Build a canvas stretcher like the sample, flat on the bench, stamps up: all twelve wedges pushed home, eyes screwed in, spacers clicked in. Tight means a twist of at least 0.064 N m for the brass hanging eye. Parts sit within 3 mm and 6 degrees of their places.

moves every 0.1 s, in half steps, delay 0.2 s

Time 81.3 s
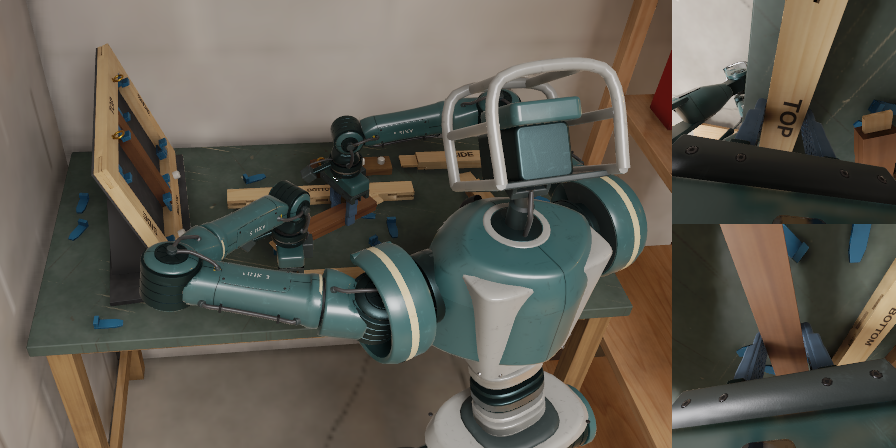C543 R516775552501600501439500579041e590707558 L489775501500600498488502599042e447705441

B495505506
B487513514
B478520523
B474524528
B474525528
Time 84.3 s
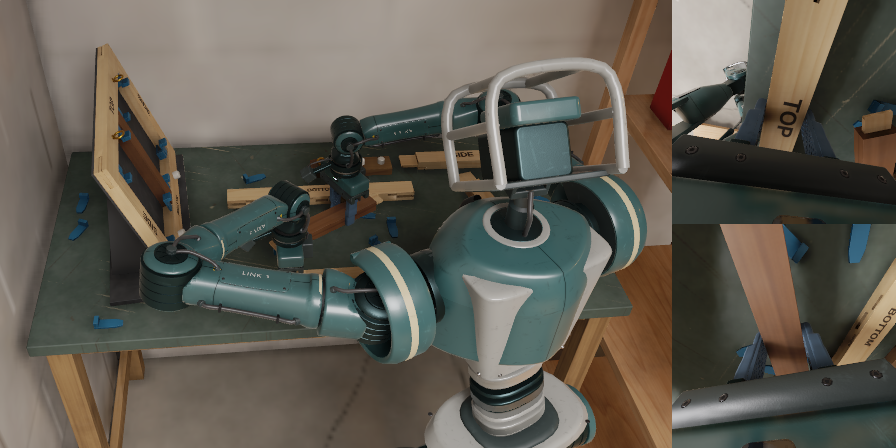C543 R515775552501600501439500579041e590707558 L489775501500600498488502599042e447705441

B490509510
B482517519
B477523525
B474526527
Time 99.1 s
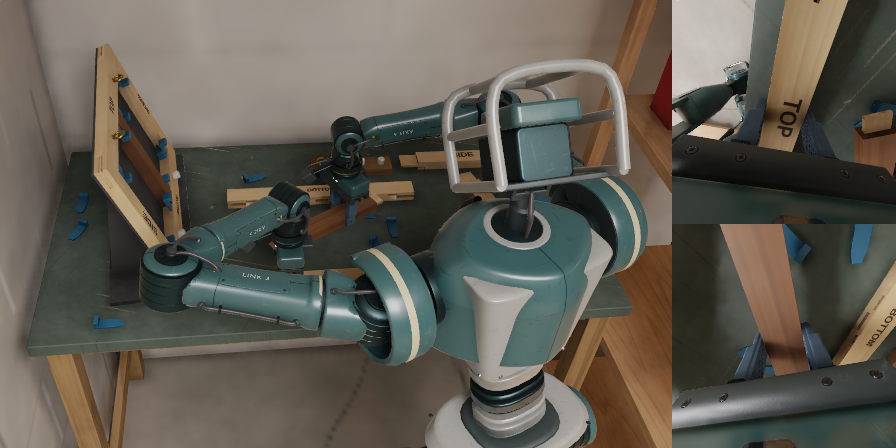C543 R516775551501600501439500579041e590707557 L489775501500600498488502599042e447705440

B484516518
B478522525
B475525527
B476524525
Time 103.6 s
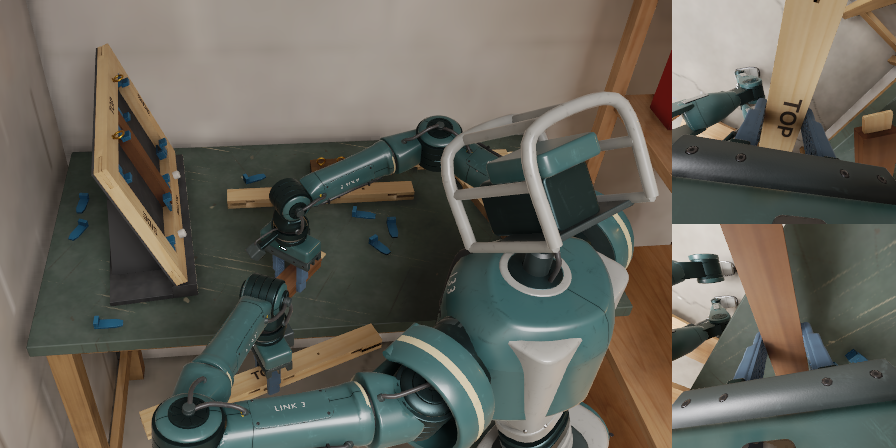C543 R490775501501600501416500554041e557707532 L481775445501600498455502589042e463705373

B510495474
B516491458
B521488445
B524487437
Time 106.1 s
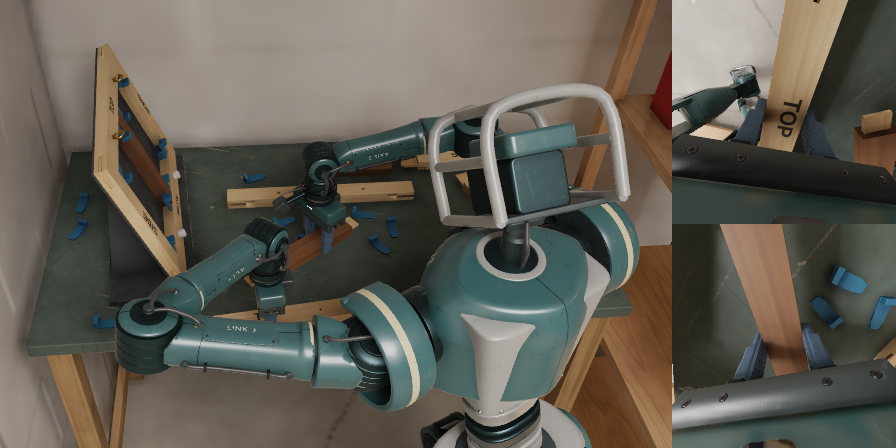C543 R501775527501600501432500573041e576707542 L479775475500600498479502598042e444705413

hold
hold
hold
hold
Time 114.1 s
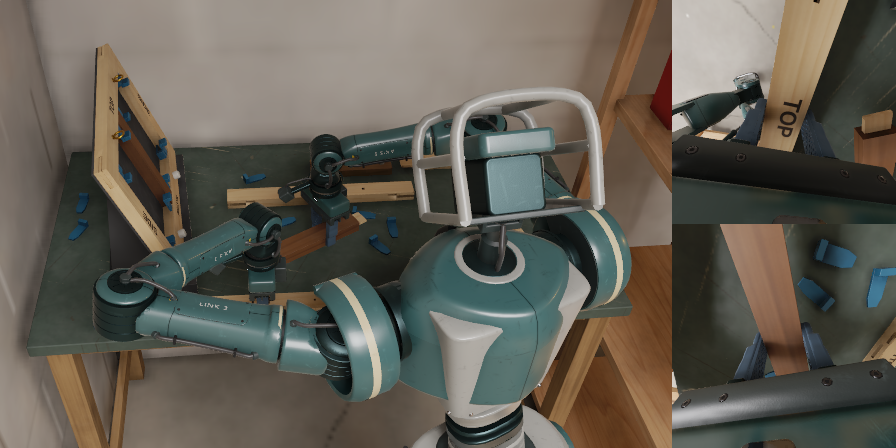C543 R505775535501600501441500581041e581707541 L477775486500600498491502600042e435705428

B513473505
B511478505
B507485504
B504492502
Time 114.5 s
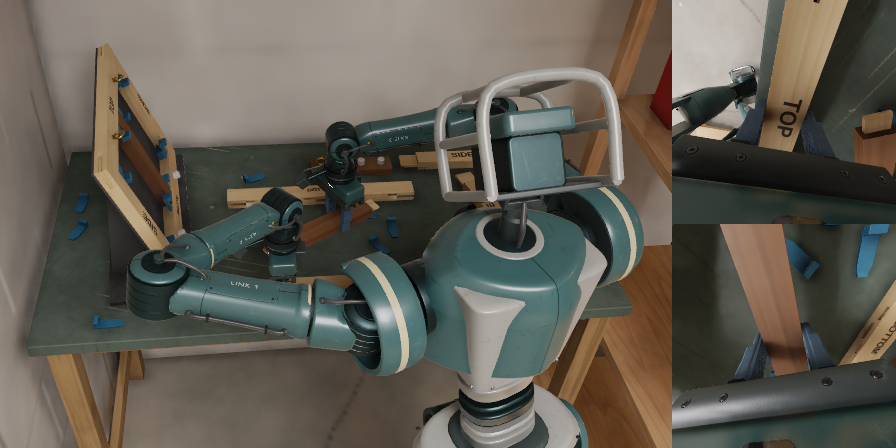C543 R514775548501600501440500580041e588707553 L486775498500600498489502599042e444705437

hold
hold
hold
hold
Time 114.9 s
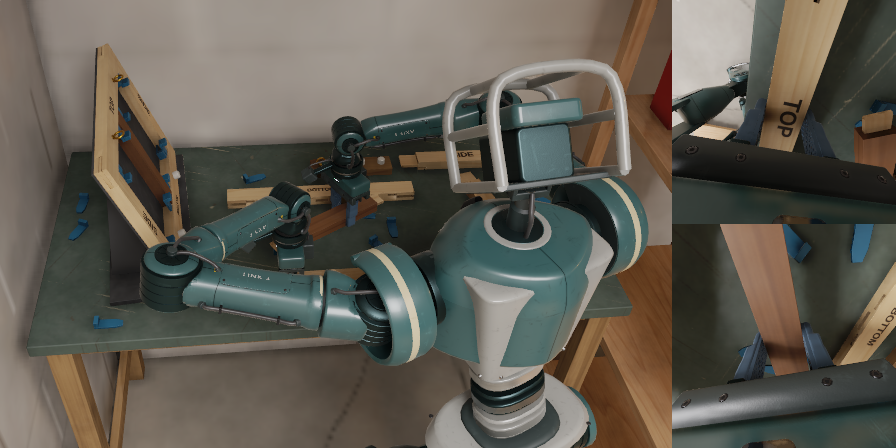C543 R516775551501600501439500579041e590707557 L489775501500600498488502599042e447705440

hold
B500500500
B496505505
B488512514
B479520524
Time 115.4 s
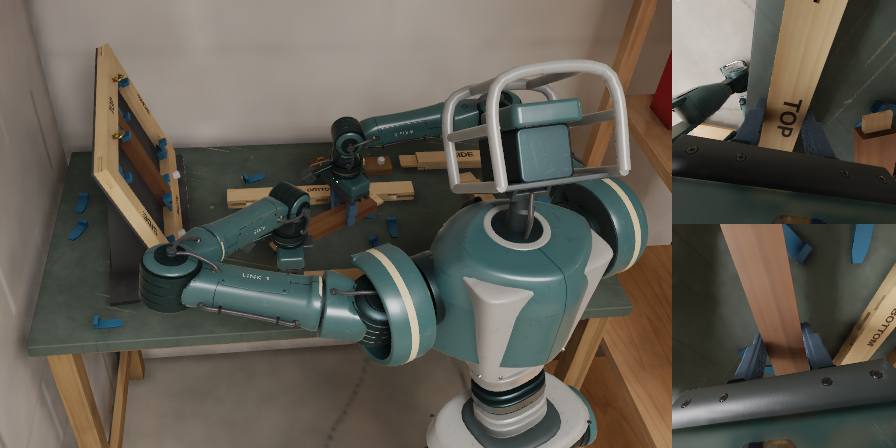C543 R516775551501600501439500579041e590707557 L489775501500600498488502599042e447705440

B475524529
B475524528
B480520523
B488512513
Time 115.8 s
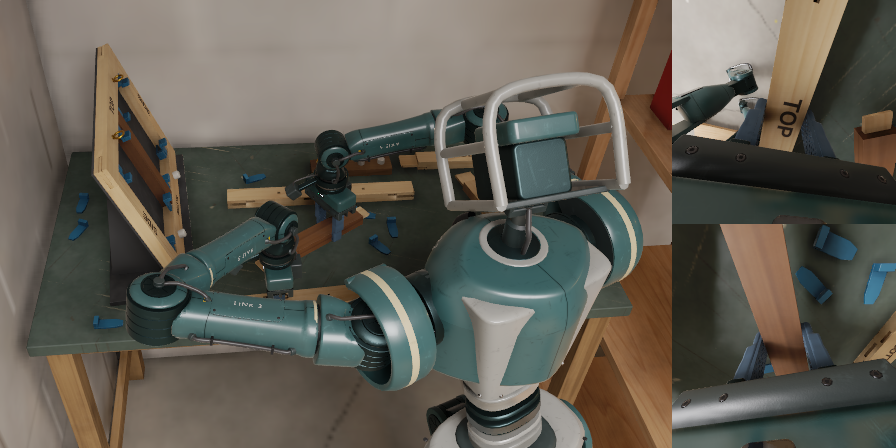C543 R506775536501600501434500575041e580707547 L483775484500600498482502598042e445705421

hold
hold
hold
hold
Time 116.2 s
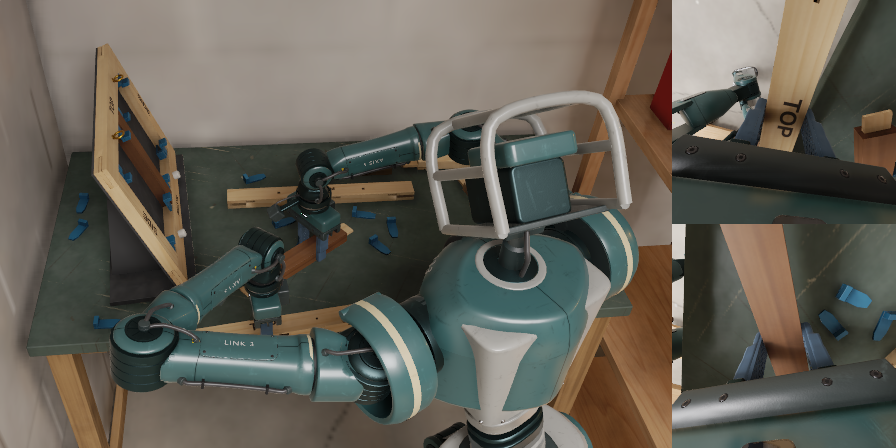C543 R500774524501600501431500572041e573707538 L479775471500600499478501597042e444705406

hold
hold
hold
B502498498
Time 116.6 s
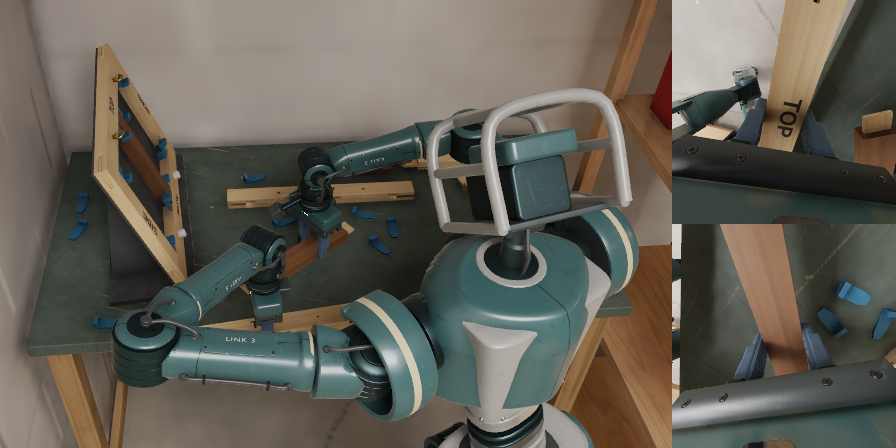C543 R500775525501600501431500572041e574707539 L479775472500600498478502597042e444705407

B508492491
B516483481
B521477474
B524474471
B521477474
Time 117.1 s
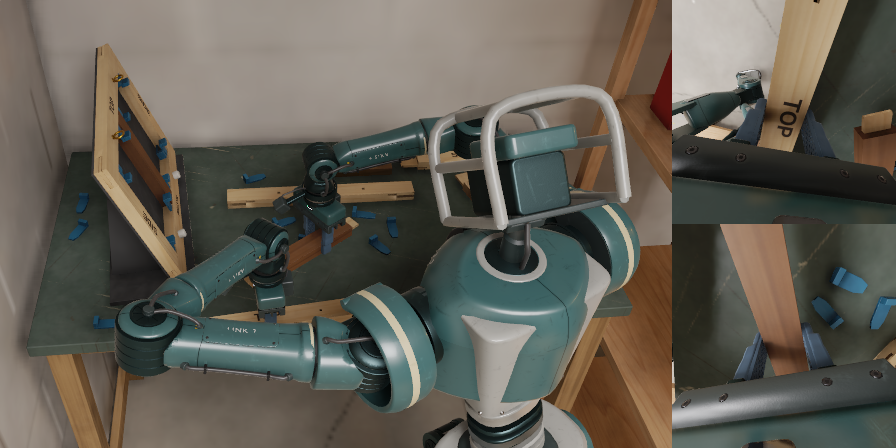C543 R504774531501600501433500574041e578707543 L481775479500600499480501598042e444705416

B515484481
B507493492
hold
hold
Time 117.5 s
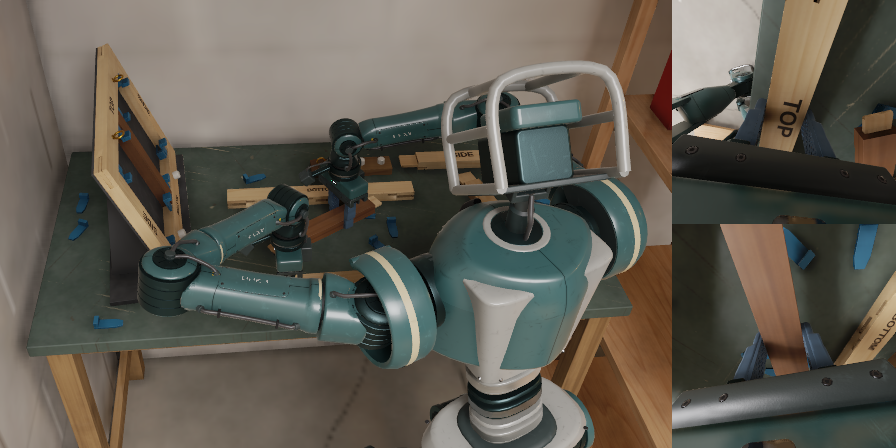C543 R516775551501600500439500579041e590707556 L489775500500600498488502599042e447705439

hold
hold
hold
hold
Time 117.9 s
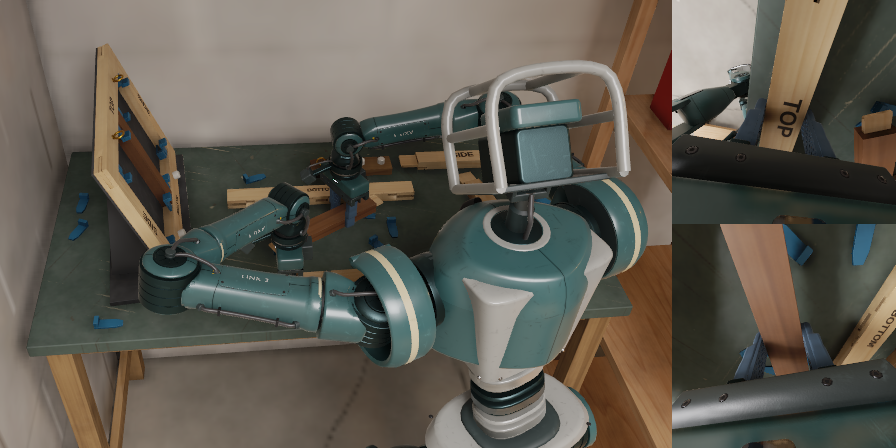C543 R515775550501600501439500579041e590707556 L489775500500600498488502599042e447705439

B500500500
B496505505
B488512514
B480520523
B475524528
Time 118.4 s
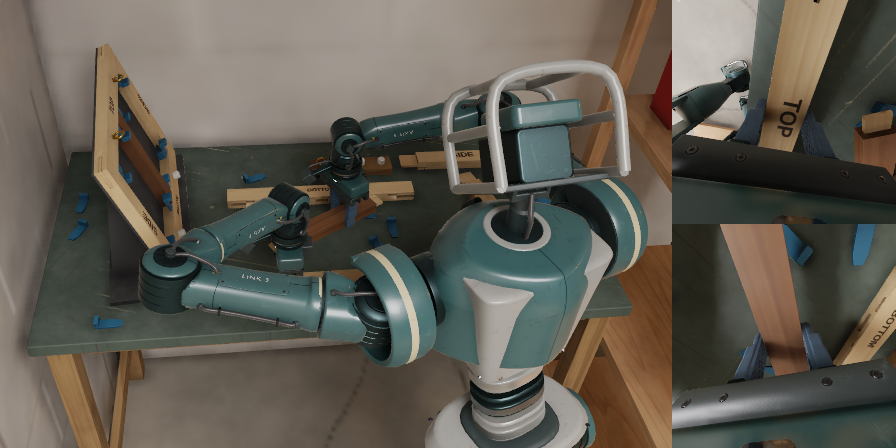C543 R515775550501600501439500579041e589707556 L489775500500600498488502599042e447705438

B475524528
B480520523
B488512514
hold
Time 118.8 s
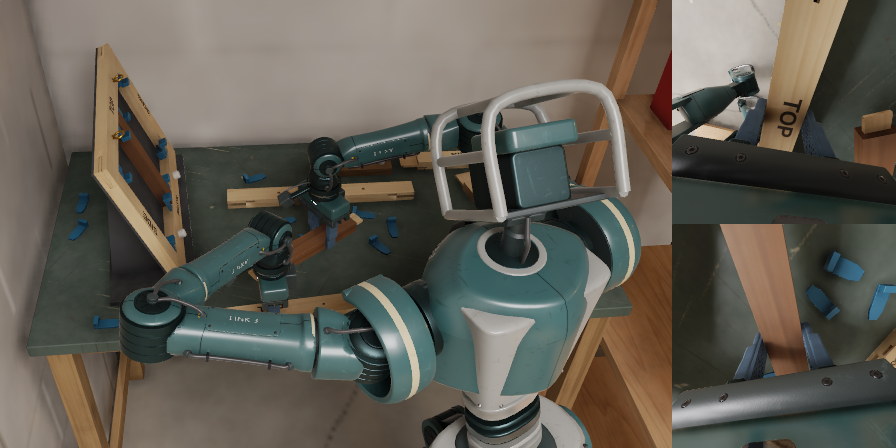C543 R505775533501600501433500575041e577707543 L482775481500600498481502598042e444705414

hold
hold
hold
hold
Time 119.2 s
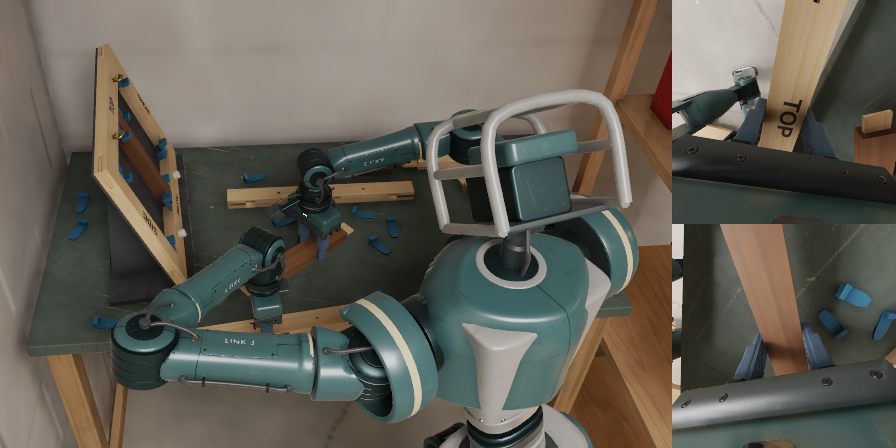C543 R500775525501600501431500572041e573707538 L479775472500600498478502597042e444705407

hold
hold
B502498498
B508492491
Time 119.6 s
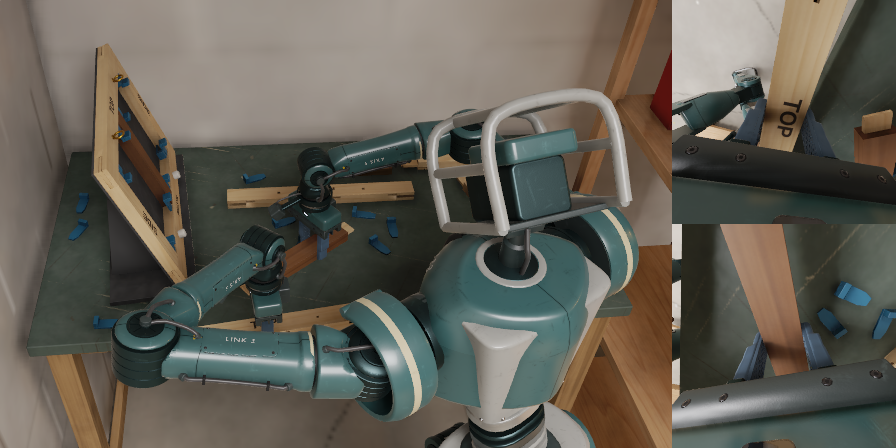C543 R500775525501600501431500572041e573707539 L479775472500600498478502597042e444705407

B516483481
B522476474
B524474472
B521477475
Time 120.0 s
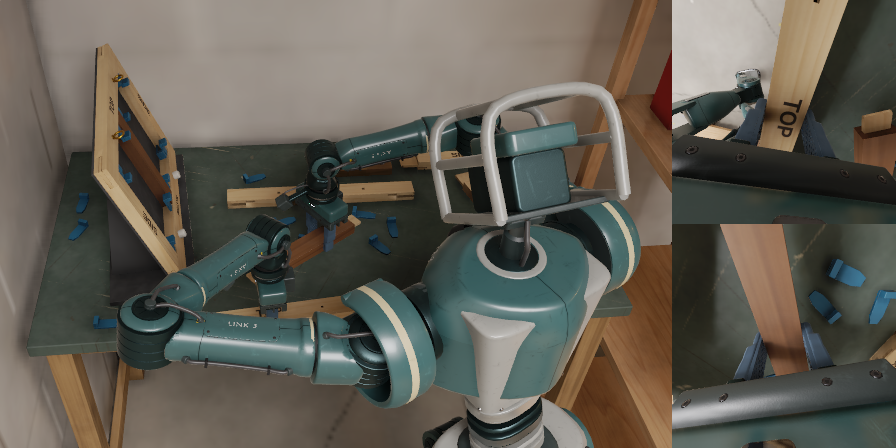C543 R505775534501600501434500575041e577707543 L482775482500600499482501598042e444705415

B515483481
B507493491
hold
hold
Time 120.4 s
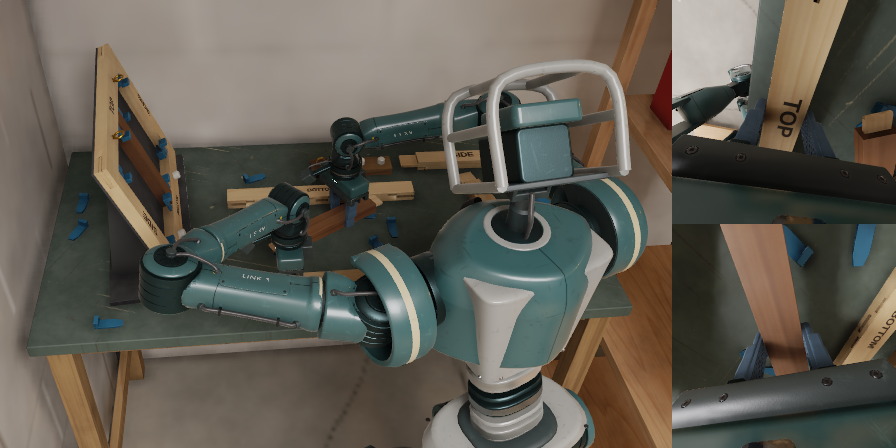C543 R516775551501600501439500579041e589707556 L489775501500600498488502599042e447705439

hold
hold
hold
hold
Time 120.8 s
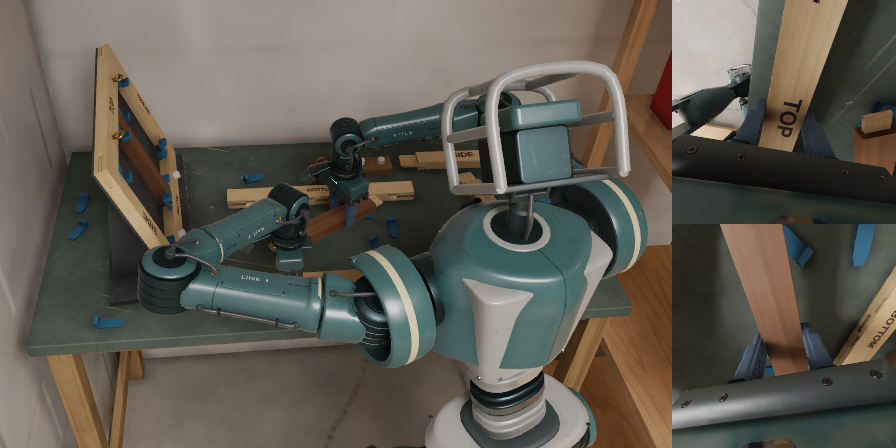C543 R515775550501600501439500579041e590707556 L488775500500600498488502599042e447705439

hold
B498503499
B496509498
B492517497
B490523495
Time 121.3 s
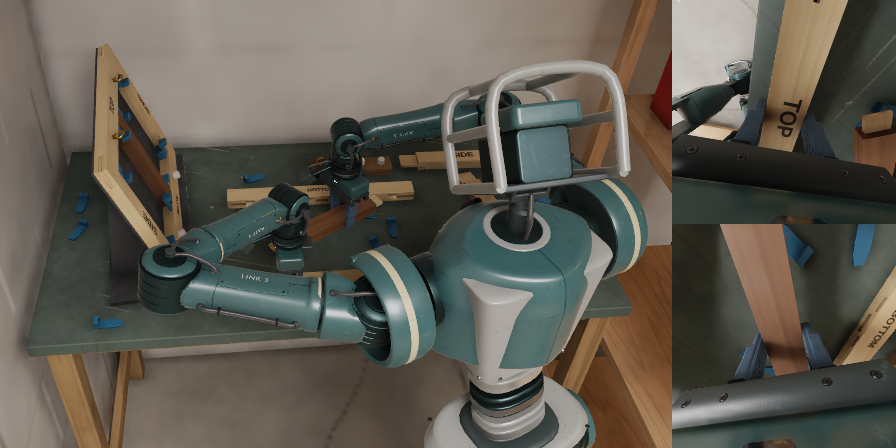C543 R515775550501600501439500579041e590707556 L488775499500600498488502599042e446705439

B487527494
B486530493
B485532493
B485533493
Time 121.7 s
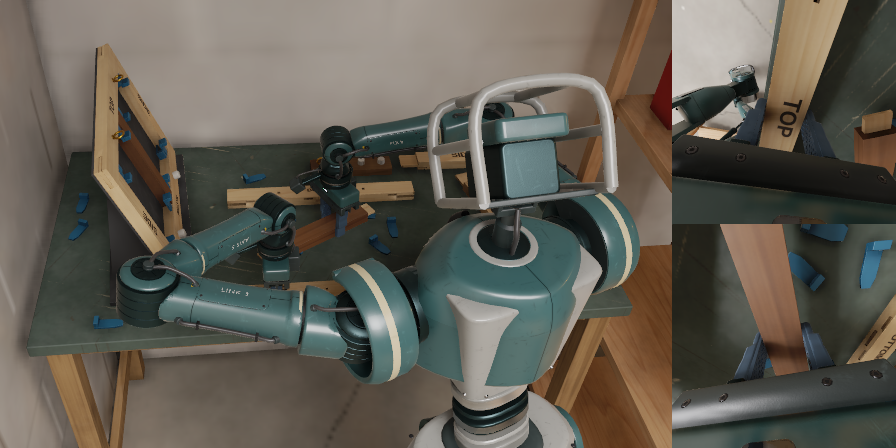C543 R510775543501600501440500580041e585707548 L483775493500600498490502599042e440705433

B485532493
B487528494
B489524495
B491519496
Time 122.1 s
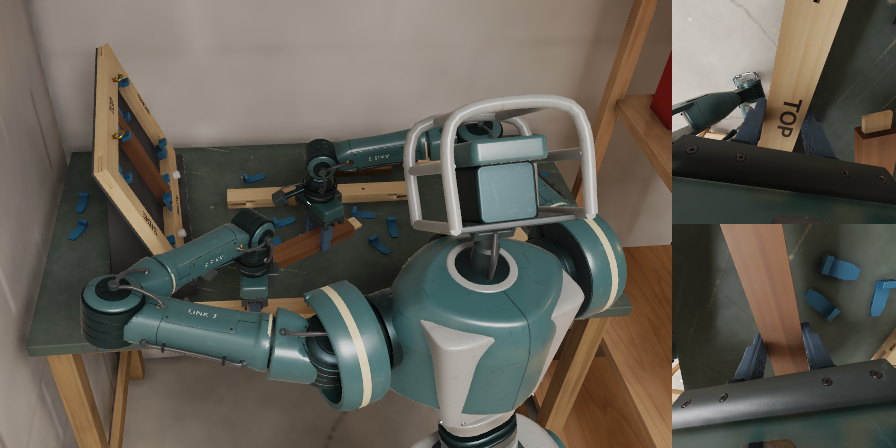C543 R502775531501600501442500581041e577707535 L474775482500600498492502600042e430705423

B494512497
B497506498
hold
hold
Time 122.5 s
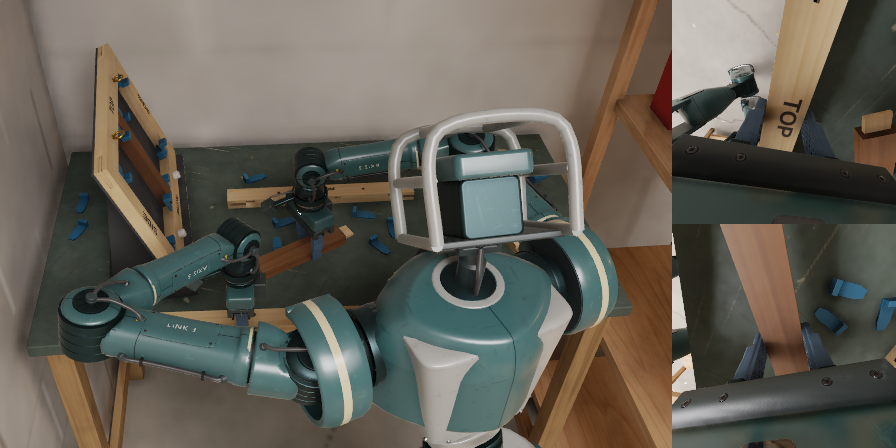C543 R498775525501600501443500582041e572707527 L468775476500600498493502600042e424705418

hold
hold
B500499500
B502495501
B506488503
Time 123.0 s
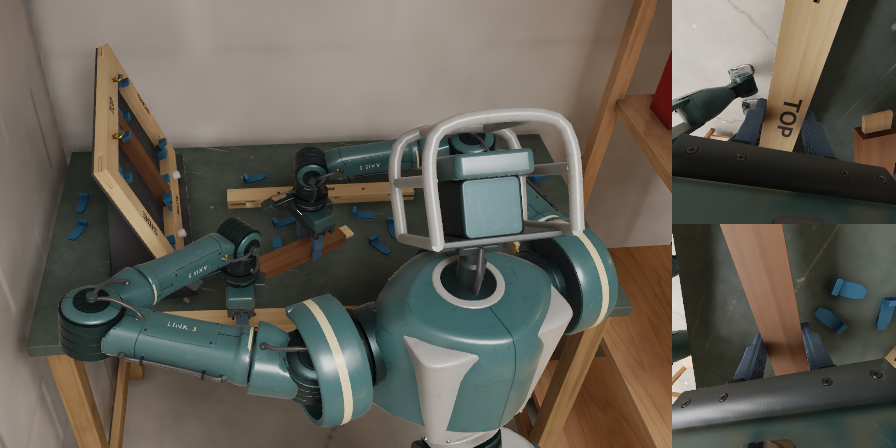C543 R498775525501600501443500582041e572707527 L468775476500600498493502600042e424705418

B509481504
B512476505
B514471506
B515468507
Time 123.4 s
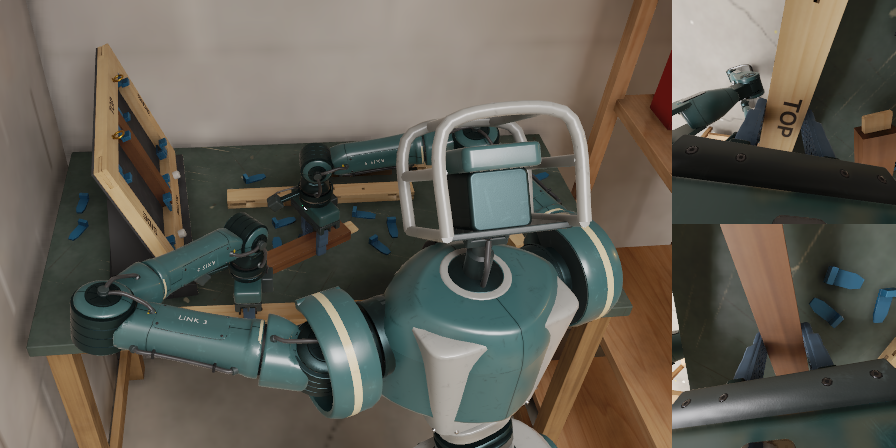C543 R501775529501600501442500582041e575707531 L472775480500600498492502600042e427705421

B516467507
B515469507
B514471507
B513474506
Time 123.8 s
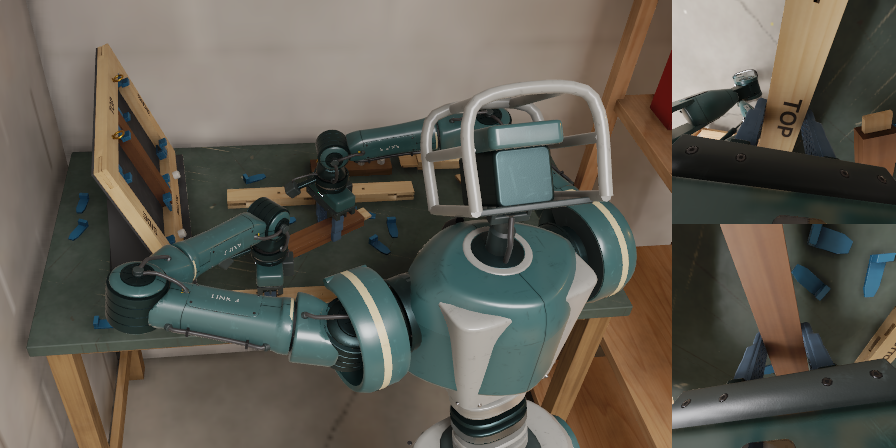C543 R509775541501600501441500580041e582707543 L481775491500600498490502600042e437705430

B511478504
B507484503
B504491502
hold
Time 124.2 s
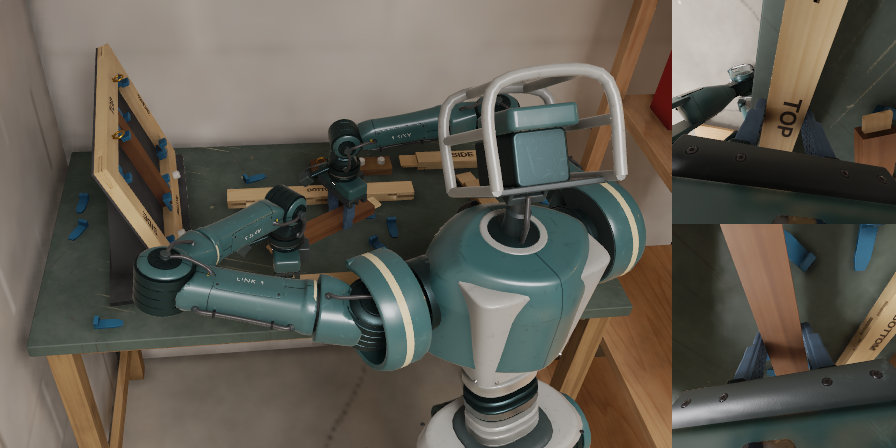C543 R514775548501600501439500580041e588707554 L487775498500600498489502599042e445705438

hold
hold
hold
hold
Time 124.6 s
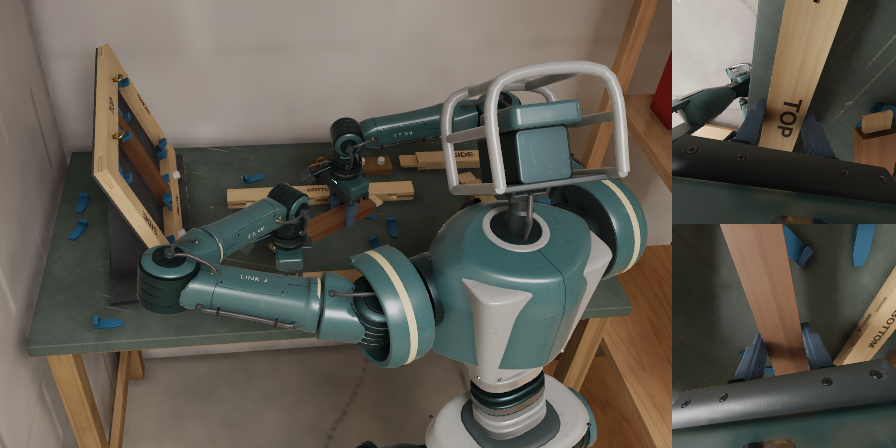C543 R515775550501600501439500579041e590707556 L488775500500600498488502599042e446705439

B499501502
B493507509
B484516520
B476522528
B474524531
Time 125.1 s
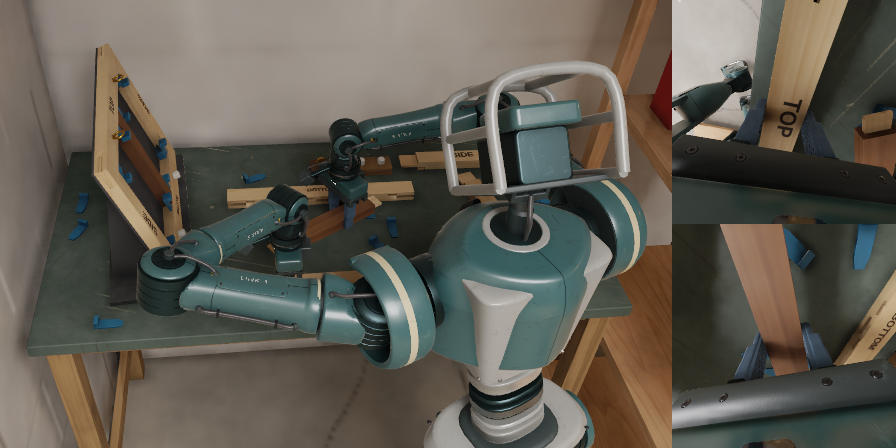C543 R514775548501600501438500579041e588707554 L487775498500600498487502599042e446705436

B478521527
B485515519
hold
hold
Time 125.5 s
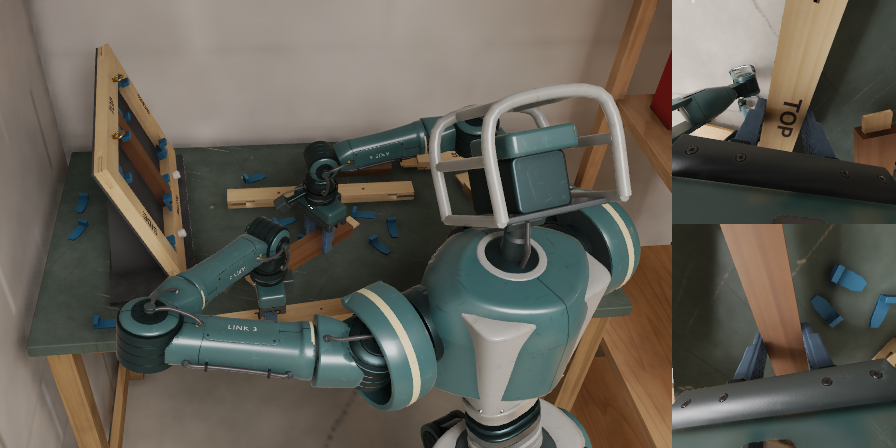C543 R502774528501600501432500573041e575707541 L480775475500600499479501598042e444705411

hold
hold
hold
hold
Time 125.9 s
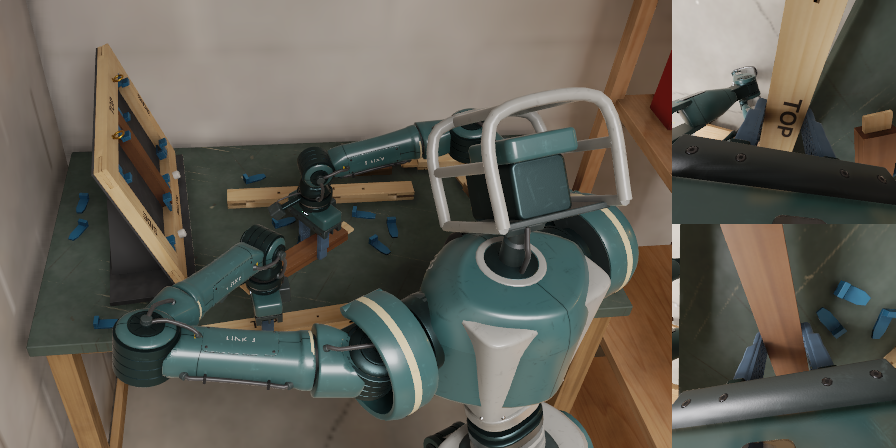C543 R500775525501600501431500572041e573707539 L479775472500600498478502597042e444705407

hold
B501499499
B506494493
B514486482
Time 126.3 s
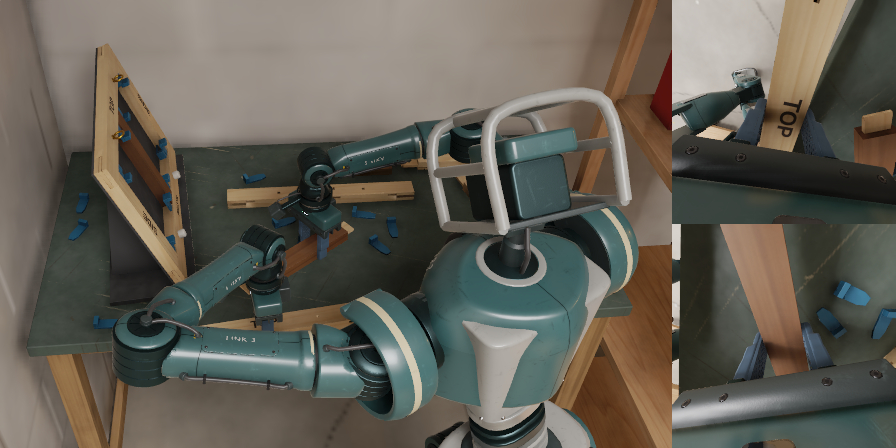C543 R500775525501600501431500572041e573707539 L479775472500600498478502597042e444705407

B521478473
B523475469
B522476471
B516483479
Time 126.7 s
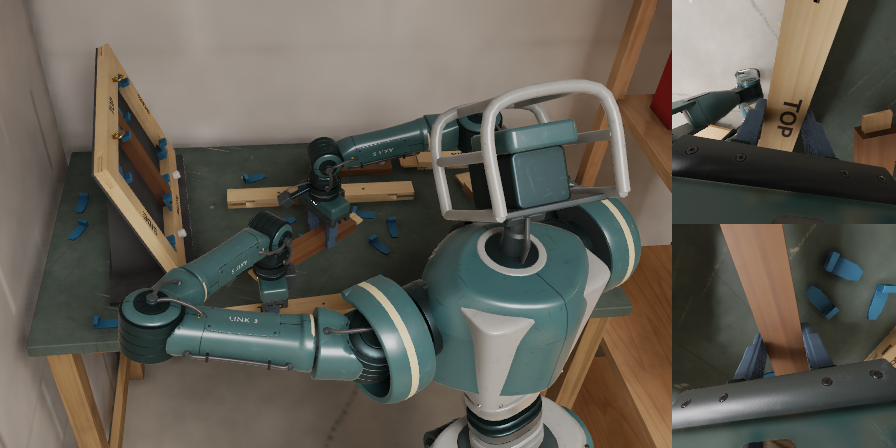C543 R506775536501600501434500575041e580707546 L482775484500600498482502598042e444705421

B507493491
hold
hold
hold
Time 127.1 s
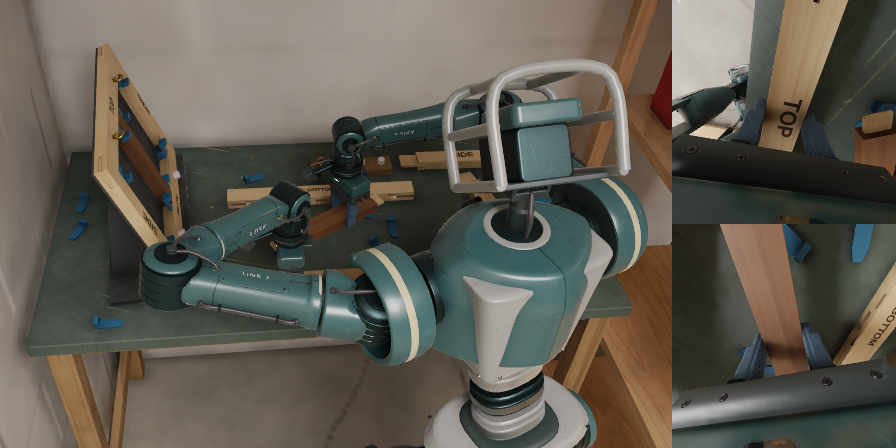C543 R516775551501600500439500580041e590708556 L489775501500600498489502599042e447705440

hold
hold
hold
B500500500
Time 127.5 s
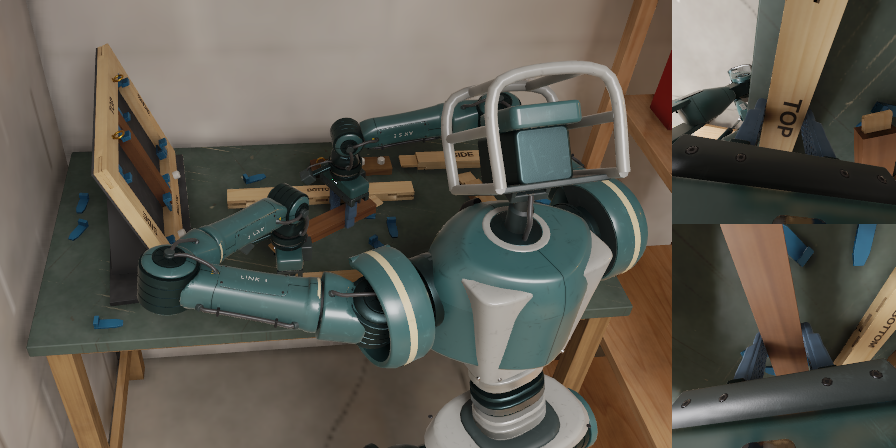C543 R515775550501600501439500579041e590707556 L488775500500600498489502599042e446705439

B495504506
B487512515
B479520525
B475524530
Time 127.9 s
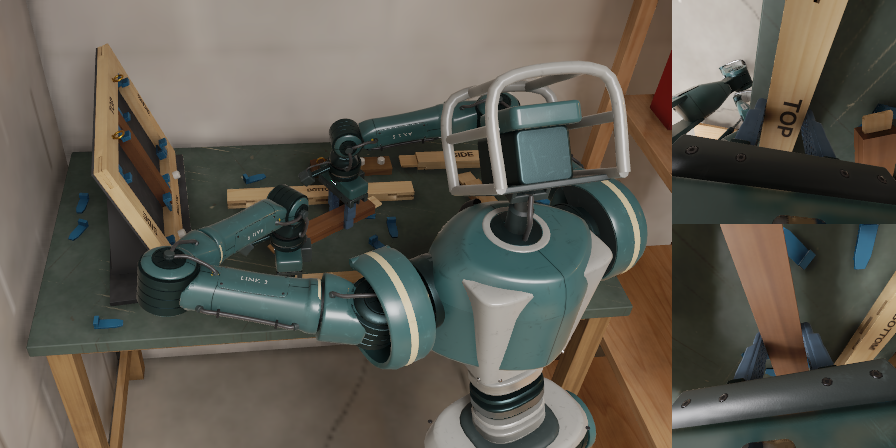C543 R514775548501600500438500579041e589707555 L488775497500600498487502599042e446705438

B476523529
B481518523
B490509512
hold
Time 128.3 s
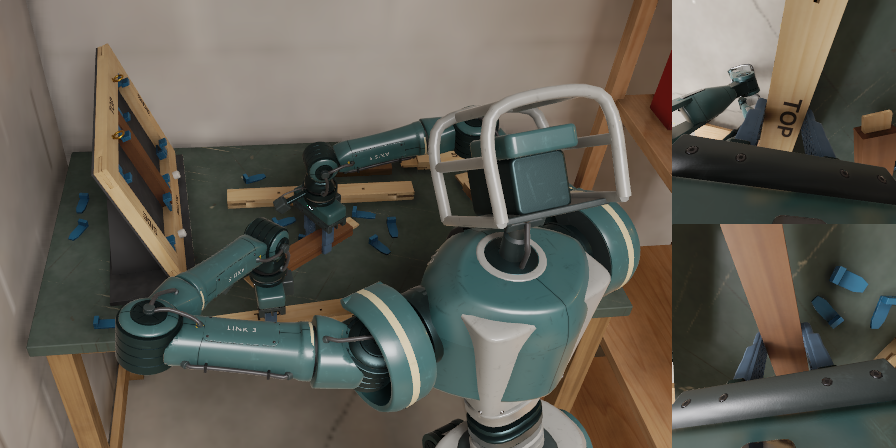C543 R503775529501600501432500574041e576707542 L480775477500600498480502598042e444705413

hold
hold
hold
hold
